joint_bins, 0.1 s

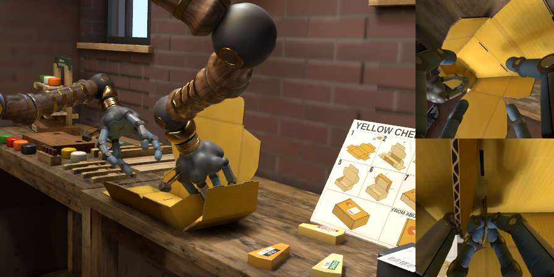R joints 44 62 -125 106 13 -66 49, 650 -124 59, 56 -1 -83, 60 70 40, 3, tips 0 -11 178, 11 1 178, 0 11 178, -11 -1 177. L joints 38 13 -23 89 54 -107 -91, 602 212 117, 1 -74 -67, -2 67 -74, 99, tips 0 61 179, 75 0 179, 0 -58 179, -74 0 179. Torso joints 542. Base. Camera -274 -1224 452, 61 77 -16, 79 -62 4

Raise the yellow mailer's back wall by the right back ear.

128 128 128 128 128 128 128 0 128 128 128 128 127 129 128 128 128 128 128 128 128 128 128 128 128 128 128 118 128 128 128 133 128 127 128 131 128 123 128 127 128 128 128 128
